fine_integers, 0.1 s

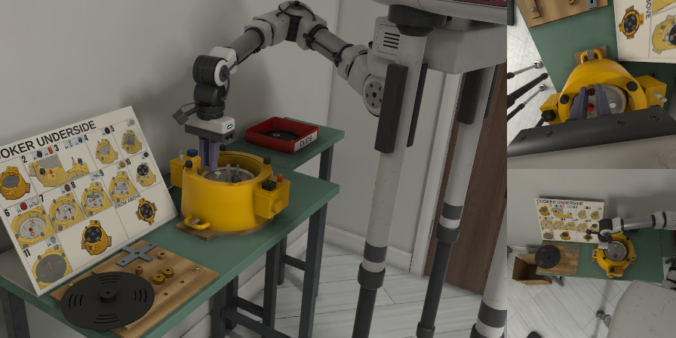R 491 332 929, 0 1 -100, 96 28 0, 15. Base. Camera -462 1044 1447, 68 -61 -41, -65 -76 4
49098,33207,92918,-18843,-25016,-104,1454,0,0,0

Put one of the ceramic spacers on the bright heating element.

51315,26729,93404,-18894,-25068,-31,12,-7,-15,-1
